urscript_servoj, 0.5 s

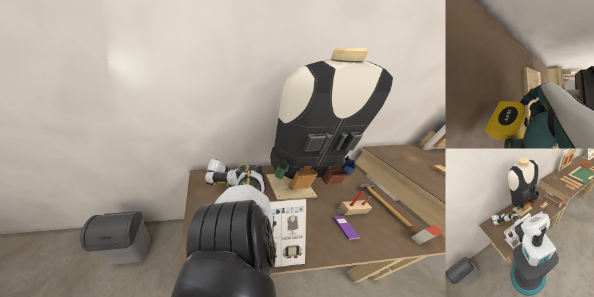R joints -23 58 59 38 -90 91, 5 -704 81, -49 32 -81, -55 -83 0, 37, tips 15 12 124, 16 84 126, 6 44 63, -10 41 57, -21 41 52. Torso joints 408. Base. Head -80 36. Camera 8 -94 807, 14 -79 -59, -98 -17 1
servoj([-0.3975, 1.0086, 1.0332, 0.6560, -1.5743, 1.5907])
rq_move(156)
set_thumb([0.015, 0.012, 0.124])
set_index([0.016, 0.084, 0.126])
set_middle([0.006, 0.044, 0.063])
set_ring([-0.010, 0.041, 0.057])
set_little([-0.021, 0.041, 0.052])
set_torso([0.408])
set_base([0.000, 0.000, 0.0000])
set_head([-1.3966, 0.6267])

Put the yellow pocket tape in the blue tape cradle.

servoj([-0.4167, 1.0185, 1.1066, 0.6635, -1.6092, 1.5625])
rq_move(195)
set_thumb([0.017, 0.038, 0.120])
set_index([0.018, 0.057, 0.121])
set_middle([0.006, 0.045, 0.062])
set_ring([-0.010, 0.042, 0.056])
set_little([-0.021, 0.041, 0.051])
set_base([0.000, 0.000, 0.0005])
set_head([-1.3956, 0.6266])
